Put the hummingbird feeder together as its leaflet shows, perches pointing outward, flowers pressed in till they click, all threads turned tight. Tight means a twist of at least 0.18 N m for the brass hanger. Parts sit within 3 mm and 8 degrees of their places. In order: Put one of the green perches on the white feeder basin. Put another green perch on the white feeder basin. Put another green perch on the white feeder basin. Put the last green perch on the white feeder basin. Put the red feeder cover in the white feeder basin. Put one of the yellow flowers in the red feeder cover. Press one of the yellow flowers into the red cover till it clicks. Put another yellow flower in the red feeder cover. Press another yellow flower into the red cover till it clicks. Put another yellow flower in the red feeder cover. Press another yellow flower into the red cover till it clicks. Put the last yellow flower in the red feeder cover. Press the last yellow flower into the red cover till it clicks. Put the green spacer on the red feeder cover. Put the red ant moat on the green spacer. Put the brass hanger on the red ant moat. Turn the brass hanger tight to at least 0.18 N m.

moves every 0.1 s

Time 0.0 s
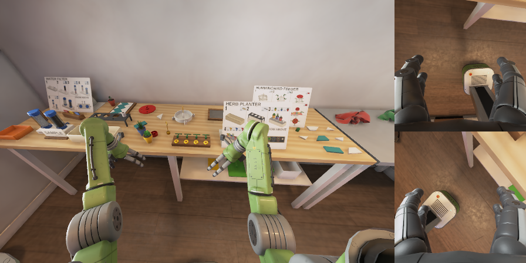C540 R530635350460591512565519574126t518426647i518574647m482574647r482426647e550613273 L414635353509599514600492497126t518574647i518426647m482426647r482574647e434602277

R500499499 L500499499
R500497499 L500497499
R500492499e500493501 L501492499e500493501
R501485499e500486501 L501484499e500486501
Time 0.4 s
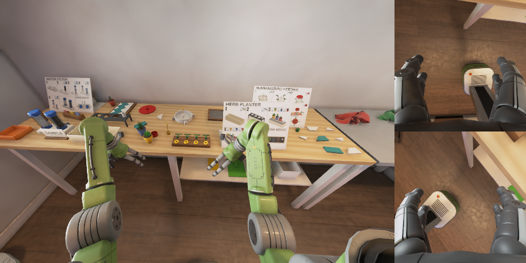C540 R529634350460591512565519574126t518426647i518574647m482574647r482426647e550613273 L414634353509599514600491497126t518574647i518426647m482426647r482574647e434602277

R501478498e500480501 L500478498e500480501
R501475498e500477502 L500475498e500476501
R500475499e500476501 L500475499e500476501
R500477499e500477501 L500476499e500477501
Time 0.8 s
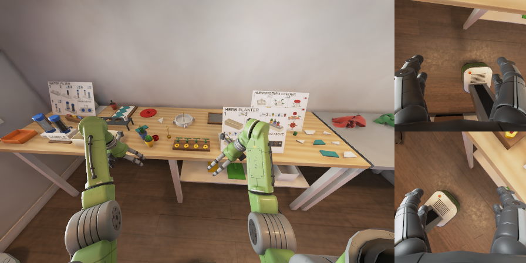C539 R529633350460591512565519574126t518426647i518574647m482574647r482426647e550613274 L414634353509599514600491497126t518574647i518426647m482426647r482574647e434602278

R500477499e500478501 L500477499e500478501
R501477499e500478501 L501477499e500478501
R501477499e500478501 L501477499e500478501
R501478499e500479501 L501478499e500479501
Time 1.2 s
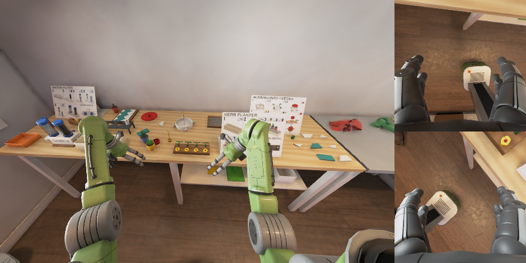C540 R530633350460591512565519574126t518426647i518574647m482574647r482426647e550613274 L414634353509599514600491497126t518574647i518426647m482426647r482574647e434602278

R500479499e500480501 L500479499e500480501
R500480499e500480501 L500480499e500481501
R500485499e500484500 L500484499e500484500
R500491499e500490499 L501491499e501490500
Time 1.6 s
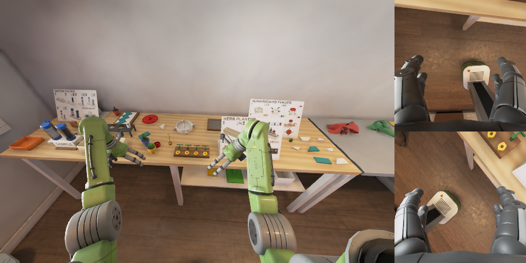C539 R530634350460591512565519574126t518426647i518574647m482574647r482426647e550613274 L414634354509599514600491497126t518574647i518426647m482426647r482574647e434602278

hold
hold
R501500499 L501498499501500500500t500499500i500501500m500501500r500499500
L503493500503499501500t500494500i500506500m500506500r500494500
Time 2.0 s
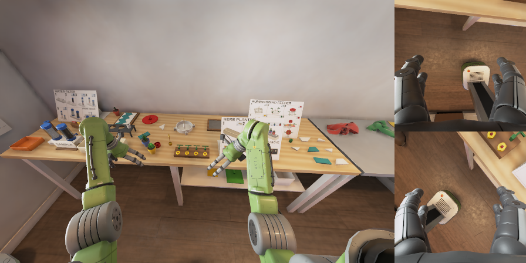C540 R530634350460591512565519574126t518426647i518574647m482574647r482426647e550612273 L415634354509598515600492497126t518573647i518427647m482427647r482573647e434601277

L507488501506497502500t500488500i500512500m500512500r500488500
L512479503512495503500t500489500i500512500m500512500r500488500
L517472505517494504500t500491500i500511500m500511500r500489500
L521466506520493504500t500494500i500511500m500511500r500489500
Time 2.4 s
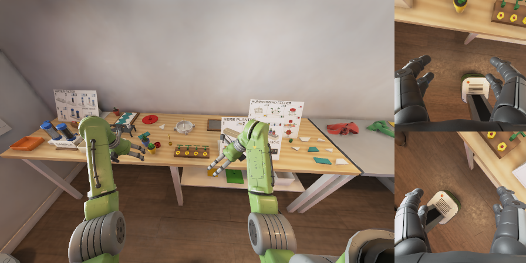C540 R530634350460591512565519574126t518426647i518574647m482574647r482426647e550612273 L420624356502594535600496504103t518560647i518441647m482441647r482559647e438604272

L523464507521492505500t500495500i500511500m500511500r500489500
L521466507520492505500t500495500i500511500m500511500r500489500
L519471507518493504500t500493500i500511500m500511500r500489500
L513479505513495502500t500492500i500511500m500511500r500489500
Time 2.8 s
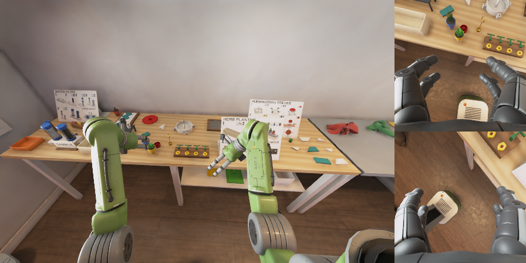C539 R529634350460591512565519574126t518426647i518574647m482574647r482426647e549612274 L428610360491580560599500514082t518552647i518454647m482454647r482546647e443610266

L508486503508497501500t500491500i500512500m500512500r500488500
L504493501504498501500t500491500i500512500m500512500r500488500
Lt500491500i500505500m500505500r500495500
Lt500492500i500505500m500505500r500495500
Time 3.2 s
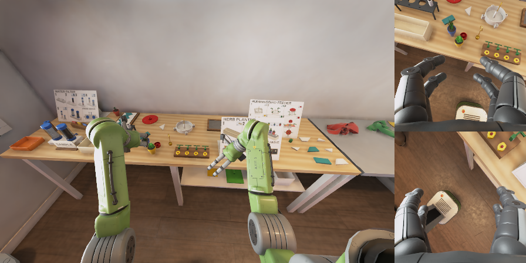C540 R530634350460591512565519574126t518426647i518574647m482574647r482426647e550612274 L430608361489577563599500517060t518541647i518465647m482465647r482535647e445611265

Lt500490500
Lt500497500i500508499m500508499r500492499
Lt500488498i500520495m500520495r500480495
L500499498t500497500i500499500m500499500r500501500
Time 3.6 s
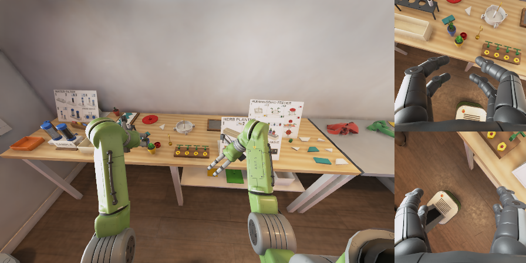C539 R530634350460591512565519574126t518426647i518574647m482574647r482426647e550612274 L430608361489577563599500517038t518531646i518478645m482478645r482522645e445611265

L500499497t500498500i500494501m500494501r500506501
hold
hold
L500499499
hold
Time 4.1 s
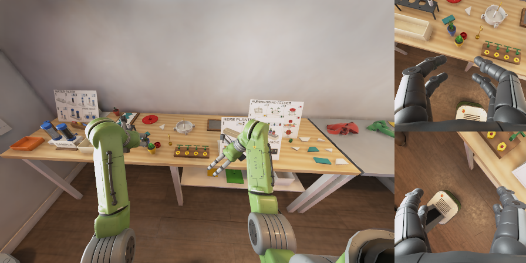C539 R530634350460591512565519574126t518426647i518574647m482574647r482426647e550612274 L430608361489577563599500517048t518532647i518468647m482468647r482532647e445611265

B501500500
B506501500
R500499499 B512503500
B519505500
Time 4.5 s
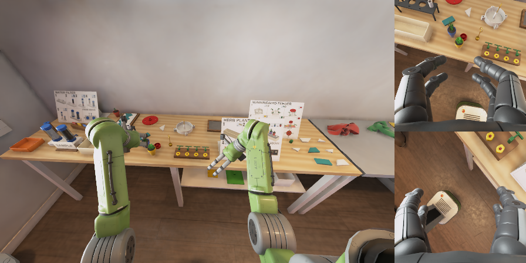C539 R529634351460591513565518574126t518426647i518574647m482574647r482426647e549612275 L430607362489576564599500517048t518532647i518468647m482468647r482532647e445611266

B525506500
B531507500
B537509500
B542510500
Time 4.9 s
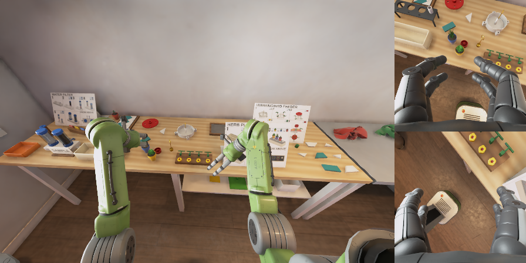C539 R529634350460591512565519574126t518426647i518574647m482574647r482426647e550612272 L430607361489577563599500517048t518532647i518468647m482468647r482532647e445611263

B545511500
B548511500
B552512500
B555513500
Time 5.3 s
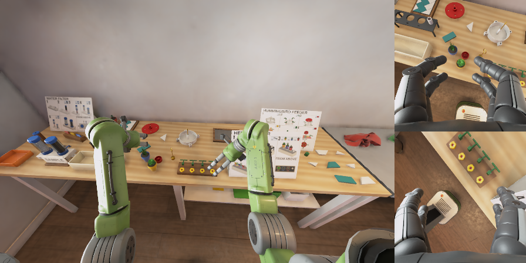C539 R529634350460591512565519574126t518426647i518574647m482574647r482426647e550612271 L430608361489577563599500517048t518532647i518468647m482468647r482532647e445611262

B557514499
B558514499
B557513500
B557513500
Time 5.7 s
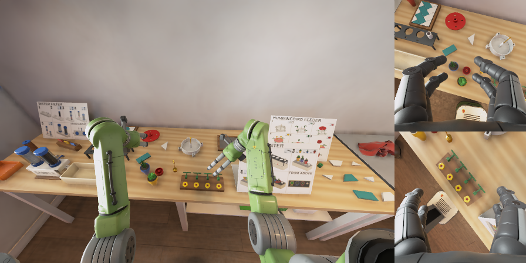C540 R530634350460591512565519574126t518426647i518574647m482574647r482426647e551612270 L430608361489577563599500517048t518532647i518468647m482468647r482532647e446611261

B556513500
B553513500
B550512500
B547511500
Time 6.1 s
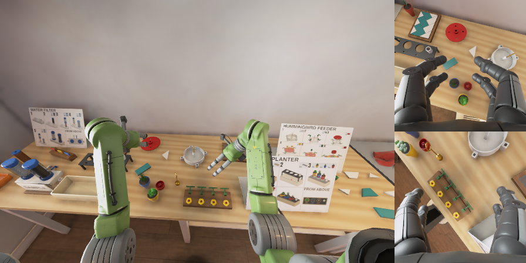C540 R530634350460591512565519574126t518426647i518574647m482574647r482426647e550612270 L430608360489577563599500517048t518532647i518468647m482468647r482532647e446611261

B543510500
B538509500
B533508500
B527507500
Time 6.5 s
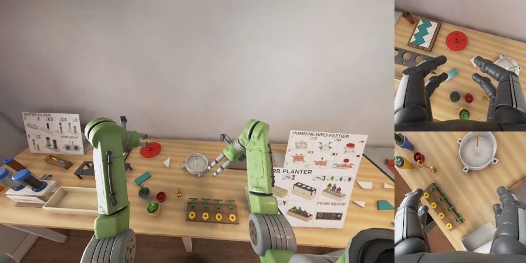C540 R530634349460591512565519574126t518426647i518574647m482574647r482426647e550612271 L430608360489577563599500517048t518532647i518468647m482468647r482532647e445611262

B521505500
B515503500
B509502500
hold
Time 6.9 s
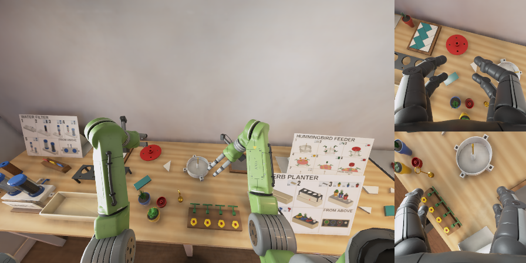C540 R530634349460591512565519574126t518426647i518574647m482574647r482426647e550612272 L430608360489577563599500517048t518532647i518468647m482468647r482532647e445611263

hold
hold
hold
hold
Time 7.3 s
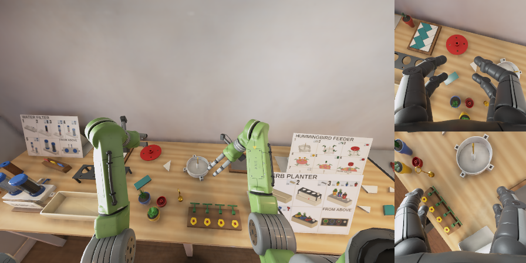C539 R529634350460591512565519574126t518426647i518574647m482574647r482426647e549612274 L430607361489577563599500517048t518532647i518468647m482468647r482532647e445611265

hold
hold
hold
hold
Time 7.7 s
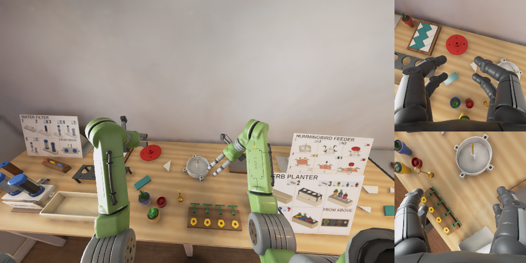C540 R530634350460591512565519574126t518426647i518574647m482574647r482426647e550612273 L430608361489577563599500517048t518532647i518468647m482468647r482532647e445611264

R499499497503494499500t500502500i500499500m500499500r500501500
R498499497505486497500t500507500i500493500m500493500r500507500e499500500
R496500495509477495500t500512500i500488500m500488500r500512500
R494500494512469493500t500511500i500489500m500489500r500511500e496498498
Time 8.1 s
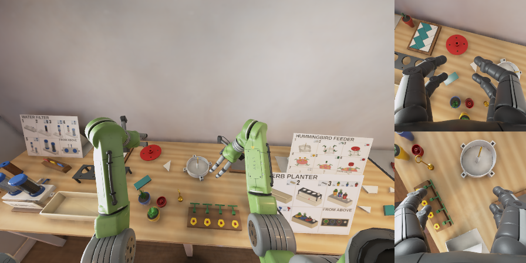C539 R528634349462592512544507589113t518436647i518564647m482564647r482436647e549612273 L430608361489577563599500517048t518532647i518468647m482468647r482532647e445611265

R494499493514464492500t500509499i500490499m500490499r500510499e496499497
R494498493515461491500t500506500i500489500m500489500r500511500e495499496
R494499492516460491500t500504500i500489500m500489500r500511500e495500495
R493499492515460491500t500505500i500488500m500488500r500512500e496502494
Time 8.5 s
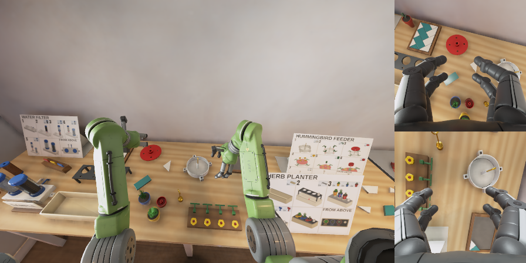C539 R526634346468594512487483598092t518444647i518552647m482552647r482448647e547612271 L430608361489577563599500517048t518532647i518468647m482468647r482532647e445611265

R493500492515461491500t500507500i500489500m500489500r500511500e496502493
R493499493515460491500t500508500i500489500m500489500r500511500e496503492
R494499492515460491500t500508500i500488500m500488500r500512500e497506493 Le500499501
R494499492515460491500t500509500i500488500m500488500r500512500
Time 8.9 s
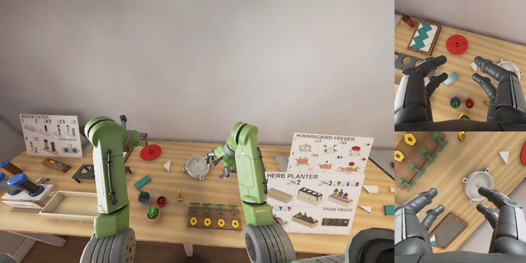C539 R523633343473595517432469567069t518453647i518538647m482538647r482462647e545613267 L430607361489577563599500517048t518532647i518468647m482468647r482532647e445610265

R494500492513460491500t500509500i500495500m500495500r500505500
R493500492512460490500t500509500i500495500m500495500r500505500
R494500492510460489500t500511500
R493499493509459489500t500503500i500492499m500492499r500508499
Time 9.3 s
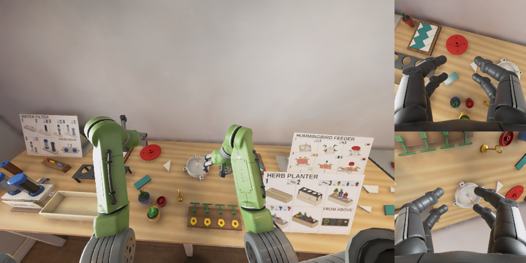C539 R520633341478596517404476510051t518465647i518532647m482532647r482468647e544612264 L430607361489577563599500517048t518532647i518468647m482468647r482532647e445610265

R493499493509459489500t500512498i500479495m500479495r500521495
R493499493510459488500t500503500i500499500m500499500r500501500
R494499492510459488500i500505501m500505501r500495501
R494499492509459488500
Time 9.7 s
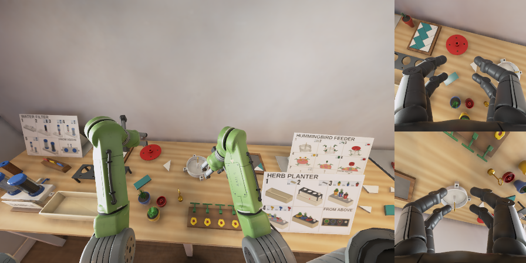C539 R517633338484597519414496449042t518469647i518528646m482528646r482472646e543612262 L430607361489577563599500517048t518532647i518468647m482468647r482532647e445610265

R494499492509459488500
R494500492509459489500
R494500492509459489500
R493500492508459488500
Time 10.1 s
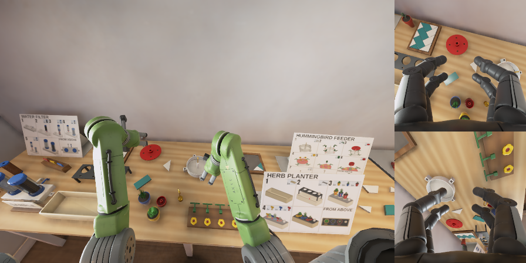C539 R514633335488597523461517410045t518469647i518530647m482530647r482470647e542613259 L430607361489577563599500517048t518532647i518468647m482468647r482532647e445610265

R494500492506459487500
R494499492504459487500
R494499493503459486500
R493500493503459486500
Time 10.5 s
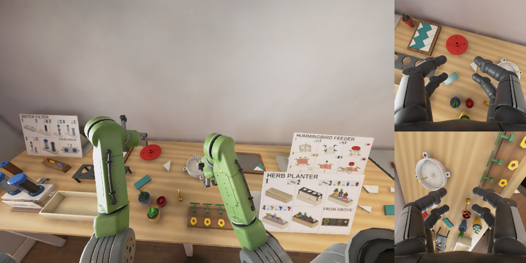C539 R512633332493597523524524406046t518469647i518530647m482530647r482470647e541613258 L430607361489577563599500517048t518532647i518468647m482468647r482532647e445610265

R493500492503459486500
R494499492503459486500
R494499492503459486500
R494500492503459486500
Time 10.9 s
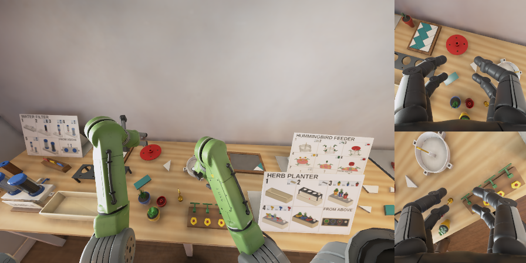C539 R509633330499597525578516440046t518469647i518530647m482530647r482470647e540613257 L430607361489577563599500517048t518532647i518468647m482468647r482532647e445610265

R493501492503459486500
R492506491503460487500
R489523487503470490500
R486540483502481494500
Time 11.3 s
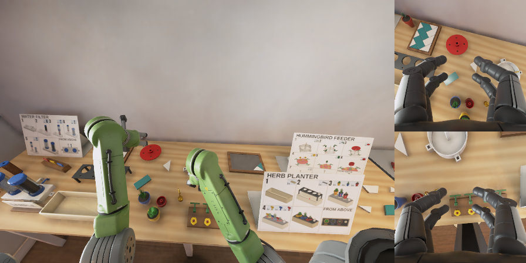C539 R504640325503596529599501486046t518469647i518530647m482530647r482470647e541617253 L430607361489577563599500517048t518532647i518468647m482468647r482532647e445610265

R484549482501490497500
R484550483
R487546485
R489540487
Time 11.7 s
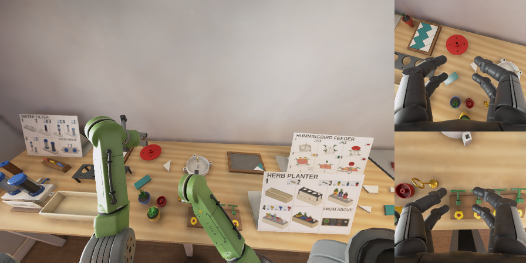C539 R498661319503595530600499492046t518469647i518530647m482530647r482470647e543629248 L430607361489577563599500517048t518532647i518468647m482468647r482532647e445610265

R493531491
R497521495
R499511497
hold
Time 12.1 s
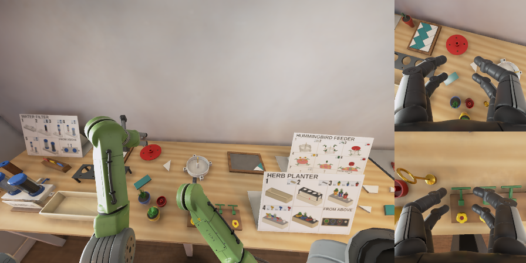C539 R496669317503595530600500492046t518469647i518530647m482530647r482470647e545633246 L430607361489577563599500517048t518532647i518468647m482468647r482532647e445610265

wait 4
R501499499
hold
R501499498
hold
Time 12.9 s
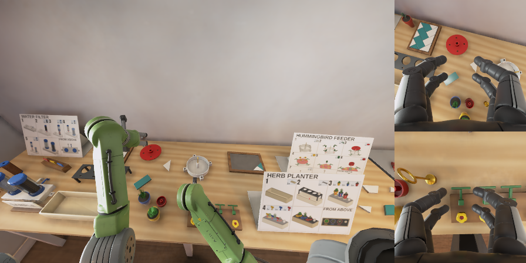C539 R496668317503595530600500492046t518469647i518530647m482530647r482470647e545633245 L430607361489577563599500517048t518532647i518468647m482468647r482532647e445610265

hold
hold
R501505500e501496499
R502511501500499500500
R502515500500499500500
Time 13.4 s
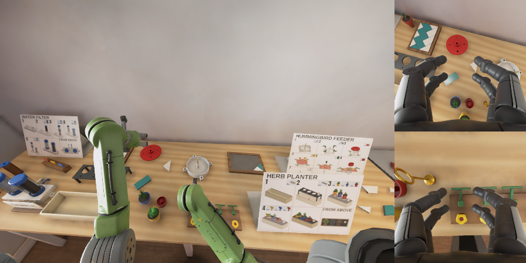C539 R497672317503596529600500492046t518469647i518530647m482530647r482470647e546634245 L430608361489577563599500517048t518532647i518468647m482468647r482532647e445611265

R502517500
R501515500
R500512499
R500506498
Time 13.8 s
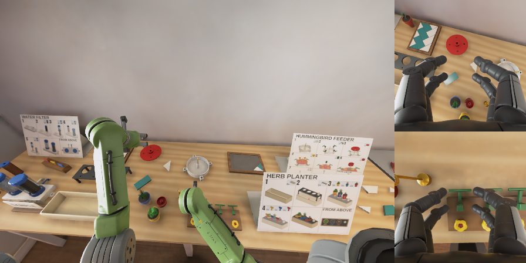C539 R497679318503596529600500492046t518469647i518530647m482530647r482470647e546636244 L430608361489577563599500517048t518532647i518468647m482468647r482532647e445611265

hold
hold
Rm500492502r500508502
Rm500491501r500509501
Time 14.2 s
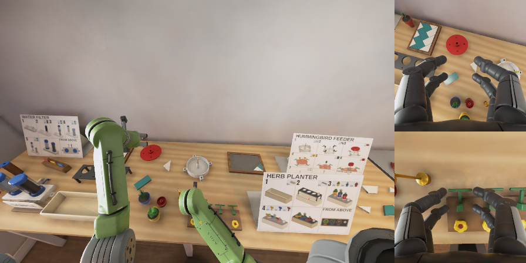C539 R497679318503596530600500493046t518469647i518530647m482530647r482470647e546636244 L430608361489577563599500517048t518532647i518468647m482468647r482532647e445611265

Rm500490500r500510500
Rm500488498r500512498
Rm500488498r500512498
Rm500489498r500511498
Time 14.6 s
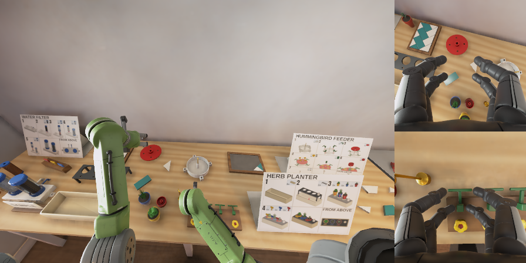C539 R497679317503596530600500493046t518469647i518530647m482516647r482484647e546636244 L430608361489577563599500517048t518532647i518468647m482468647r482532647e445611265

Rm500489498r500511498
Rm500489497r500511497
Rm500489497r500511497
hold
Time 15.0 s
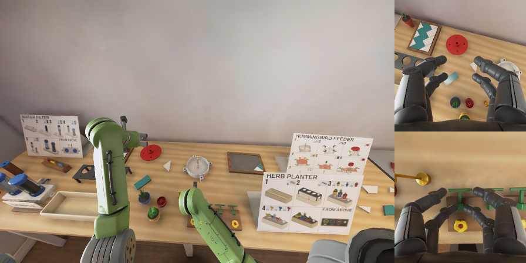C539 R497679318502596530600500493046t518469647i518530647m482513647r482487647e546636244 L430608361489577563599500517048t518532647i518468647m482468647r482532647e445611265

hold
R501492500r500511496
R501484501
R500478504
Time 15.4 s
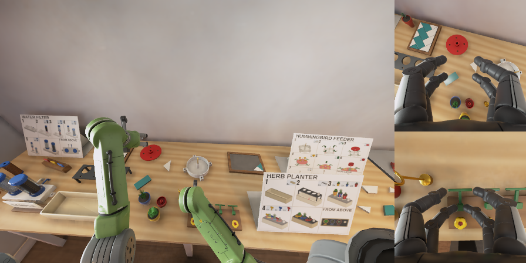C539 R497675318502596530600500493046t518469647i518530647m482513647r482487647e546635244 L430608361489577563599500517048t518532647i518468647m482468647r482532647e445611265

R500474508
R500470513
R500466517
R499461522
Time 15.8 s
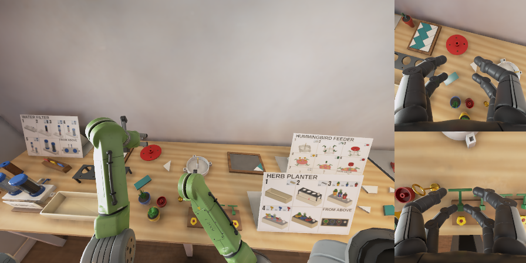C539 R497661325502596530600500493046t518469647i518530647m482513647r482487647e542630250 L430608361489577563599500517048t518532647i518468647m482468647r482532647e445611265

R499458528500499499500
R500460533501498499500
R500465539502497500500
R500475544502495500500
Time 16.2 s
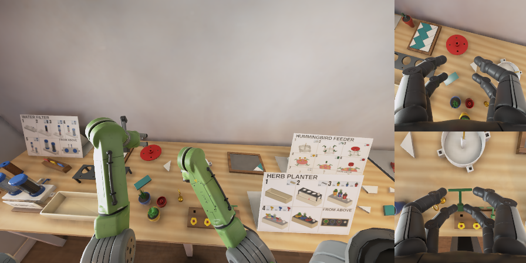C539 R497645341502595531600499496046t518469647i518530647m482513647r482487647e534621262 L430608361489577563599500517048t518532647i518468647m482468647r482532647e445611265

R500484548503493501500
R500492551504492501500
R500497552504492501500
R500499552504491501500
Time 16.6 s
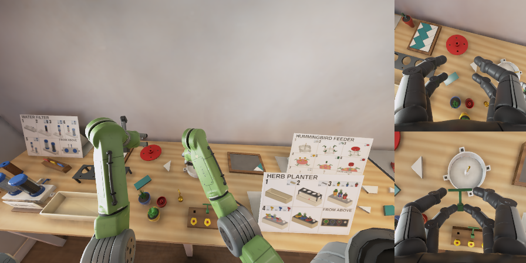C540 R497642363498594534600500508046t518469647i518530647m482513647r482487647e530617277 L430608361489577563599500517048t518532647i518468647m482468647r482532647e445611264

R500500552505491501500
R500502552505491501500
R499506551505492501500
R499515549504493502500
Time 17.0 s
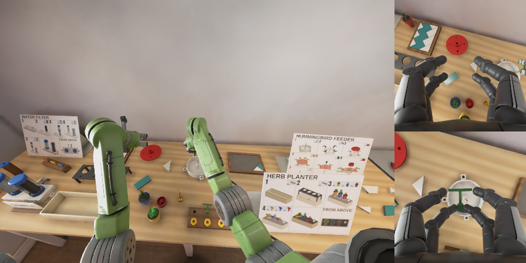C540 R497644386493593537598499520046t518469647i518530647m482513647r482487647e528612292 L430608361489577563599500517048t518532647i518468647m482468647r482532647e445611264

R500524545504495502500
R500533538503497501500
R499540531503498501500
R499541524
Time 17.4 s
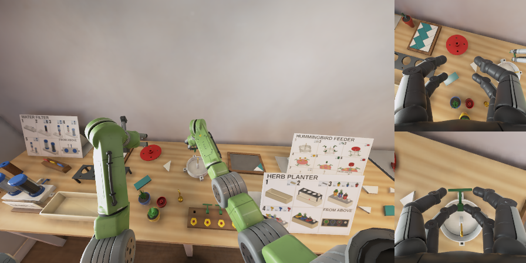C540 R497659402491592539597499525046t518469647i518530647m482513647r482487647e527609303 L430608361489577563599500517048t518532647i518468647m482468647r482532647e445611264

R500537518
R500529511
R500521504
R500511500
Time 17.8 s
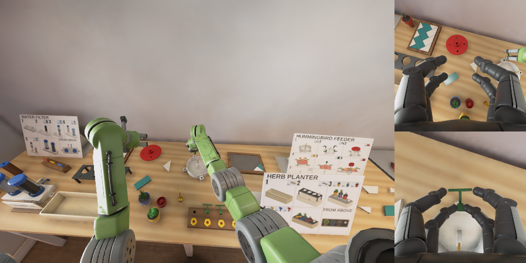C540 R497670407490591539597499525046t518469647i518530647m482513647r482487647e527608308 L430608360489577563599500517048t518532647i518468647m482468647r482532647e445611264

R500503498
hold
hold
R500500499
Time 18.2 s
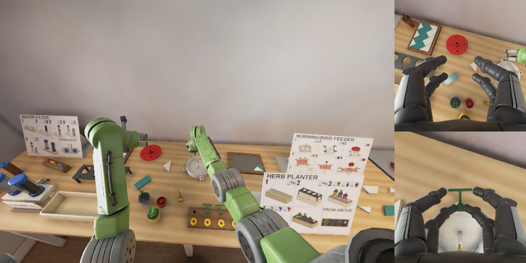C540 R497670407490591540597500525046t518469647i518530647m482513647r482487647e527609308 L430608361489577563599500517048t518532647i518468647m482468647r482532647e445611264

hold
R499500499499500500500
R498501499496500499500
R497502498495500498500
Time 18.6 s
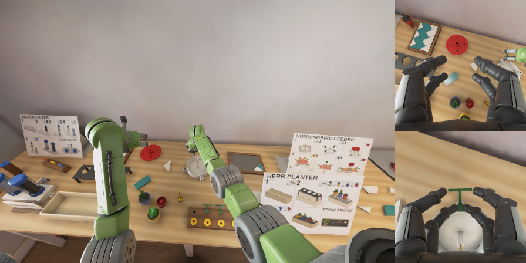C540 R496671407491593537597500525046t518469647i518530647m482513647r482487647e526607310 L430608361489577563599500517048t518532647i518468647m482468647r482532647e445611264

R499503497497500499500
R500504497
R501504497
R501503497
